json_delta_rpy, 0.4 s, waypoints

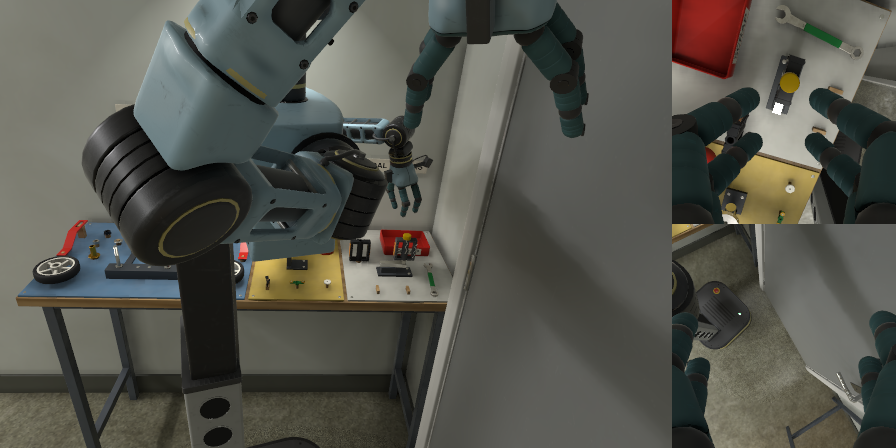R 140 -398 658, 43 29 -86, 71 -70 12, 112, tips 19 -66 131, 19 66 131, -19 66 131, -19 -66 131. L 448 257 225, 23 2 -97, 4 -100 -1, 32, tips 19 25 131, 19 -24 131, -19 -24 131, -19 24 131. Base. Camera -113 -715 731, 31 83 -46, 95 -32 6

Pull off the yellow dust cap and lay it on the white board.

{"right": {"position": {"x": 0.5, "y": -0.2, "z": -0.2}}, "left": {"position": {"x": 1.5, "y": -5.6, "z": -76.5}, "rotation": {"roll": -1.0, "pitch": 13.0, "yaw": -2.1}, "thumb": {"thumb_x": 0.0, "thumb_y": -0.1, "thumb_z": 0.2}, "index": {"index_x": 0.0, "index_y": -0.2, "index_z": 0.2}, "middle": {"middle_x": 0.0, "middle_y": -0.2, "middle_z": 0.2}, "ring": {"ring_x": 0.0, "ring_y": 0.2, "ring_z": 0.2}}}
